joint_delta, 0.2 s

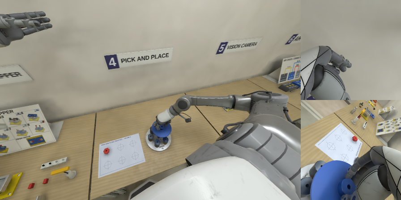R joints 8 76 -36 117 -88 42 123, 394 -283 152, 11 -3 -99, 22 98 0, 27, tips 15 29 134, 26 73 135, 7 71 135, -11 47 60. L joints 58 47 -20 109 76 -37 99, 695 76 713, -6 -99 9, -100 7 1, 104, tips 9 10 133, 25 -112 135, 7 -113 135, -11 -113 131. Torso joints 900. Camera 126 -41 761, 61 -35 -71, -49 -87 0

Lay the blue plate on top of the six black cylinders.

R515471482497486514491485t503532488i497482494m499485494r500500500 L500500500501500500501500
